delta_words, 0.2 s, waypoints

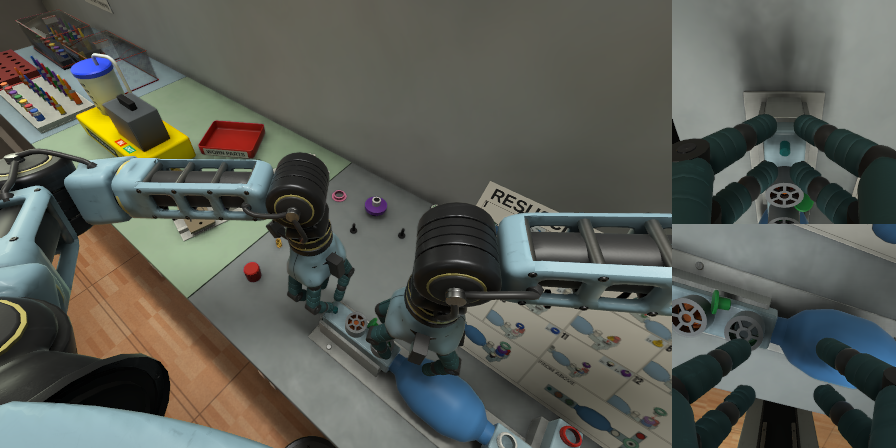R 101 449 152, 0 100 -1, 93 -1 -37, 42, tips 19 -29 131, 19 29 131, -19 29 131, -19 -29 131. L -18 484 249, 11 99 -9, 63 0 77, 10, tips 18 14 130, 19 -12 130, -19 -12 131, -19 12 130. Base. Camera 586, 0 77 64, 100 0 0

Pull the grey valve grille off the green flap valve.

R left 33 down 21 away 4 tipaway 1 ccw 12 tipleft 1i500500500m500500500r500500500 L right 0 tipaway 0 open 3t500501500i500497501m500497501r500502501 B500500500
